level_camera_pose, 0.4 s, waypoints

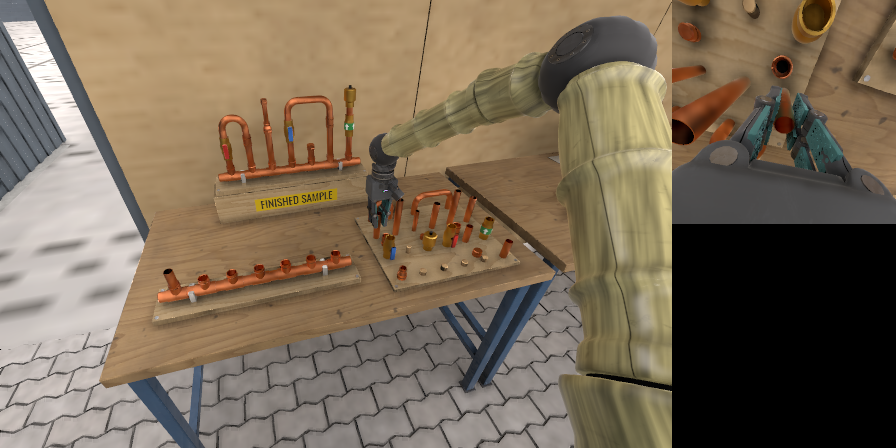R 132 572 789, 0 100 0, -96 0 -27, 18. Base. Head -14 37. Camera 648, 0 60 80, 100 0 0
R533643447500600500404500473018 B500500500 E500500

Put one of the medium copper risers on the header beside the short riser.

R532630447500600500404500473000
